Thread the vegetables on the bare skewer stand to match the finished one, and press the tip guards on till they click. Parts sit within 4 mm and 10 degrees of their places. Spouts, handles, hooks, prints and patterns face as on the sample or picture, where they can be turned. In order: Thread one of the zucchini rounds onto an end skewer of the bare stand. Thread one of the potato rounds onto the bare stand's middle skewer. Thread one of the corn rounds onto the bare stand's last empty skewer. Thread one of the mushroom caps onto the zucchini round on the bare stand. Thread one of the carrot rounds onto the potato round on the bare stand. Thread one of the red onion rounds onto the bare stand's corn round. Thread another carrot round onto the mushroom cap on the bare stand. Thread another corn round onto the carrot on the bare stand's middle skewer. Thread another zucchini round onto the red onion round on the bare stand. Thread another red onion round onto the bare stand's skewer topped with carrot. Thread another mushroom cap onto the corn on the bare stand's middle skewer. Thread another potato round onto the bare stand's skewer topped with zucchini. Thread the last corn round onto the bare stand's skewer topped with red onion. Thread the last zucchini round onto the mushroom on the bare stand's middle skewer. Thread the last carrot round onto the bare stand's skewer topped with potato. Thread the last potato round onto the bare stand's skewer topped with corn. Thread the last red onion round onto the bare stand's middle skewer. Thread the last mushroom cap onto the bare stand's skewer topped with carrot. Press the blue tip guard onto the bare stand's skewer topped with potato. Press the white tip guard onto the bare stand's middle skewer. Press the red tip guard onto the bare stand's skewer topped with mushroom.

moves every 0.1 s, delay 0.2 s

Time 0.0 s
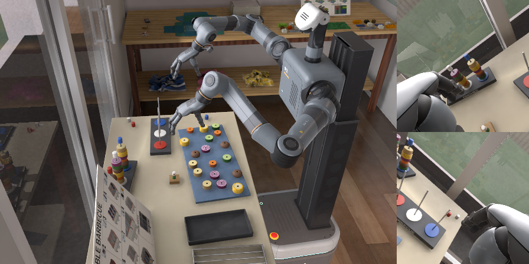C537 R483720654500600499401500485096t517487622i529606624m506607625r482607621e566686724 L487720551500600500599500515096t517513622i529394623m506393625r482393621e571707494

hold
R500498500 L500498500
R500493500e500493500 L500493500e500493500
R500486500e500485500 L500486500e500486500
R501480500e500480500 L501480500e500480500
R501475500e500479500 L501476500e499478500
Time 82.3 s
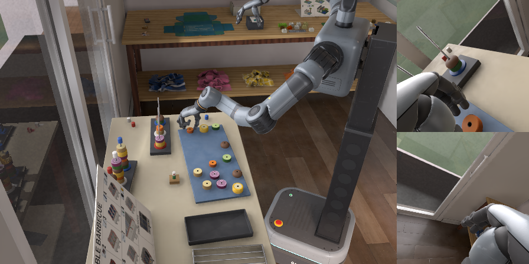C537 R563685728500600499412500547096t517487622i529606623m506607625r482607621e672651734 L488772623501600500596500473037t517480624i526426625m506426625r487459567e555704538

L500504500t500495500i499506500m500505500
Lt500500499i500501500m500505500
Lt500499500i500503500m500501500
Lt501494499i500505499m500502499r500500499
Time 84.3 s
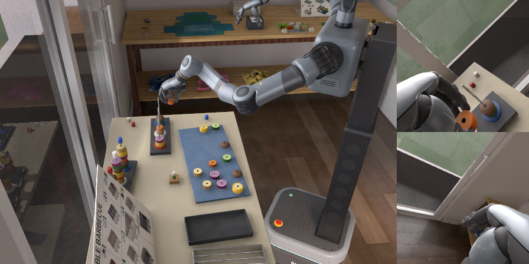C537 R563685728500600499412500547096t517487622i529606623m506607625r482607621e672651734 L464738633501600500600499491026t517475624i525432625m506433624r487458557e543693554

L473490511500496501500
L484500507
L493506503
L498506500
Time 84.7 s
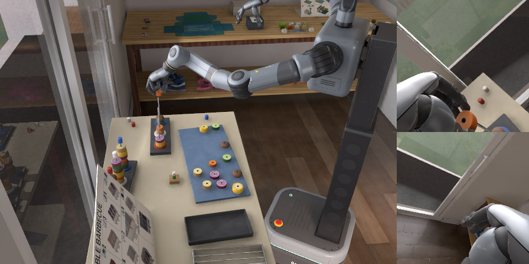C537 R563685728500600499412500547096t517487622i529606623m506607625r482607621e672651734 L451732639501600500600499497026t517475624i525432625m506433624r487458557e539686571

hold
hold
hold
L501504500
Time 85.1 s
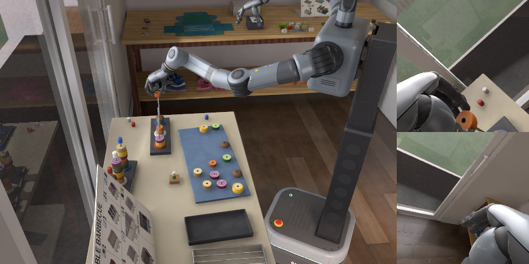C537 R563685727500600499412500547096t517487622i529606623m506607625r482607621e672651734 L450733639500600500600500497026t517475624i525432625m506433624r487458557e539686574

L501507499
L501508499
L500507500
L500506500
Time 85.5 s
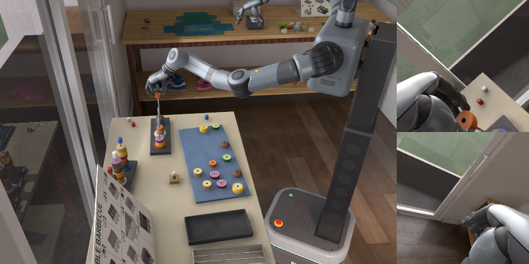C537 R563685728500600499412500547096t517487622i529606623m506607625r482607621e672651734 L450735639500600500600500497026t517475624i525432625m506433624r487458557e539687573

L500507499
hold
hold
hold
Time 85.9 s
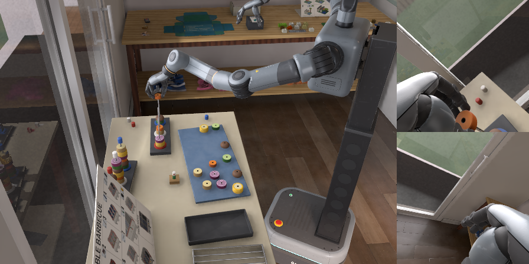C537 R563685728499600499412500547096t517487622i529606623m506607625r482607621e672651734 L450737639500600500600500497026t517475624i525432625m506433624r487458557e540687574

L500503499t500495499i500504499m500501500
L500501499t500499500i500499500m500500501
Lt500501500m500499500
Lt500502500i500498500m500498500
Lt500502500i500498500
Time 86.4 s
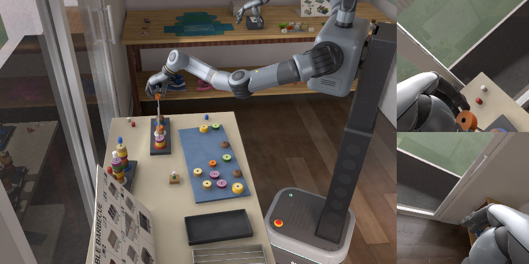C537 R563685728500600499412500547096t517487622i529606623m506607625r482607621e672651734 L450737639500600500600500497028t517476624i526431625m506432625r487458557e540687574

L500500500t500503500i500497500m500497500
L499495500t500504500i501495500m500496500r500501504
L500489501t500503500i500497500r500501505
L501484502r500501507
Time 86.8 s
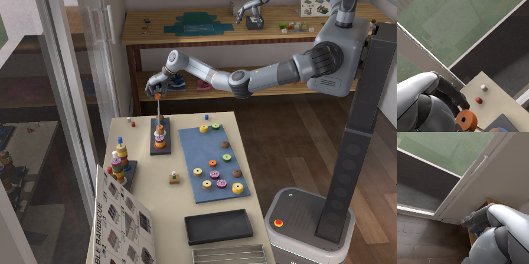C537 R563685728500600499412500547096t517487622i529606623m506607625r482607621e672651734 L450737639500600500600500497033t517478624i526428625m506430624r487458557e540687574

L500483502t500495499i499506499m500503500r500501507
L500489501t500489499i499511499m500509500
Lt500490500
L500501500t500496500i500502500m500501500r500499500
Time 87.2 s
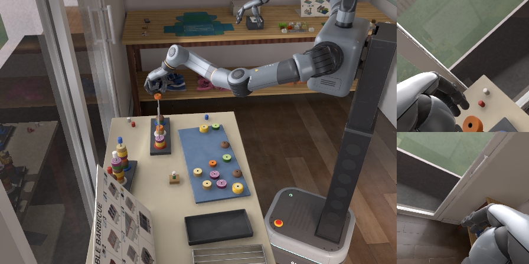C537 R563685728500600499412500547096t517487622i529606623m506607625r482607621e672651734 L450731640500600500600500497033t517478624i526429625m506429624r487460565e539685573

L500502500t500501500i500501500m500501500
L500502500t500497500i500503500m500504500
L500502500m500505500r500500501
L500502500m500504500
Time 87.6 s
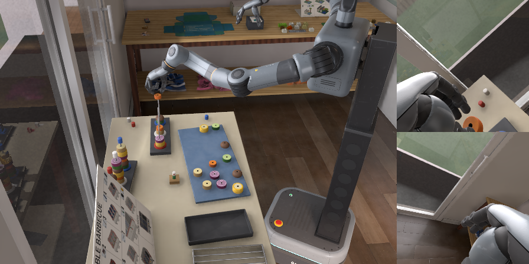C537 R563685728500600499412500547096t517487622i529606623m506607625r482607621e672651734 L450731640500600500600500497021t517472623i525435625m506434624r487459566e539685573

Lt500497499r500501500
L500501500t500499500
L500502500t500498500i500501500m500501500r500500499
L501505500t501495499i500503499m500503499r500500498
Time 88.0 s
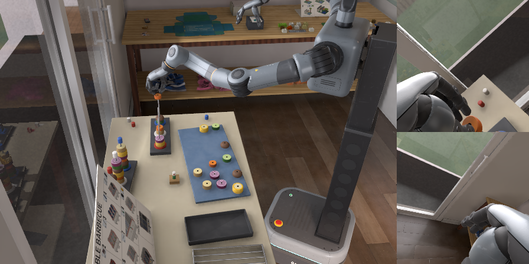C537 R563685728500600499412500547096t517487622i529606623m506607625r482607621e672651734 L450732640500600500600500497012t517467623i525438624m506439624r487460567e539686574

L501508500501500500500t500501500i500501500m500500501r500500501
L500514499t500502500i500499500m500499500r500500501
L500520499501500500500i500498501
L500525498504499499500t499503501m500497501
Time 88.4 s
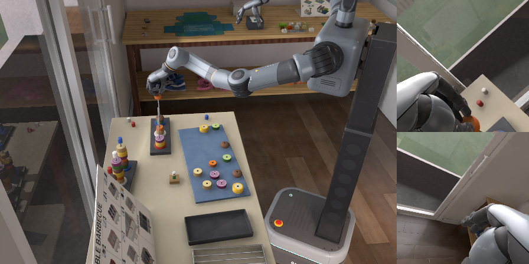C537 R563685728500600499412500547096t517487622i529606623m506607625r482607621e672651734 L450734640500600501600500497008t517465623i525441624m506441624r487460566e539686574

L500526497507499498500m500497502
L499524497508500499500t500501500i500499500m500499501
L500523497508500499500t500496499i500502499m500501500r500500498e503509488
L500523497509500499500t501494499m500502500r500500497
